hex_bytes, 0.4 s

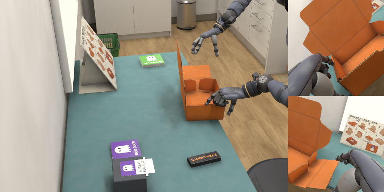R 279 805 1812, -14 89 -44, -97 -21 -10, 96, tips 15 -12 123, 21 101 126, 4 106 125, -13 107 122, -28 105 102. L 283 887 1417, -41 91 7, 90 41 -15, 60, tips 15 2 125, 14 -102 124, 6 -44 74, -10 -40 66, -21 -39 59. Base. Camera 952, -2 50 87, 100 4 0

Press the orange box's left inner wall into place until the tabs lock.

80080080080080080000080080080080080080080080080080080080080080080080283684780080080084F800800800807845800800800800800800800800800800800800800
